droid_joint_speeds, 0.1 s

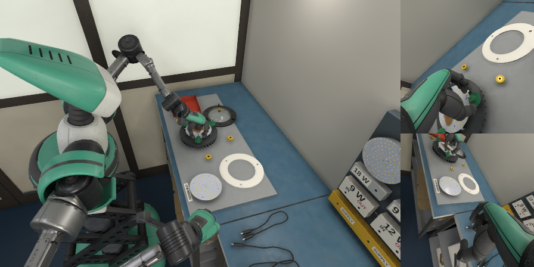R joints 105 115 -78 126 118 -71 -34, 360 -379 957, 1 0 -100, 72 70 1, 29, tips 16 16 107, 16 78 107, 6 43 74, -10 40 66, -22 39 59. L joints 139 43 -126 127 65 -62 90, 492 102 885, 0 1 -100, -100 1 0, 32, tips 15 -23 125, 24 -70 126, 6 -71 126, -10 -40 66, -22 -39 60. Torso joints 167. Base. Camera 296 -664 1605, 19 72 -67, 96 -27 -1

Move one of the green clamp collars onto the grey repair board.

[0.00, 0.00, 0.00, 0.00, 0.00, 0.00, 0.00, 0.69, 0.000, 0.000, 0.000, 0.000, 0.000, 0.000, 0.000, 0.000, 0.000, 0.000, 0.000, 0.000, 0.000, 0.000, 0.000, -0.09, -0.04, -0.02, -0.01, -0.11, 0.01, 0.09, 0.67, 0.000, 0.000, 0.000, 0.000, 0.000, 0.000, 0.000, 0.000, 0.000, 0.000, 0.000, 0.000, 0.000, 0.000, 0.000, 0.000, 0.000, 0.000, 0.00]
